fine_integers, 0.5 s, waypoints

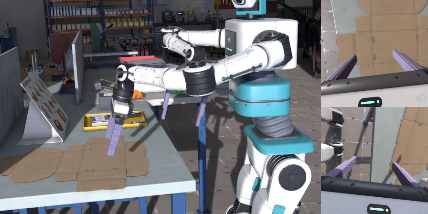R 332 -50 920, 26 1 -97, 97 4 26, 128. L 597 154 900, 29 -10 -95, 11 -98 13, 128. Base. Camera 472 1609 1355, -4 -97 -22, -100 5 -4
33192,-5045,92014,20430,21225,2779,12800,59714,15396,89950,29860,1999,4416,12800,0,0,0

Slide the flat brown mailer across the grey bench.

33182,-5028,92023,20434,21233,2788,12800,64336,11481,91675,30716,633,6981,12800,1,2,0
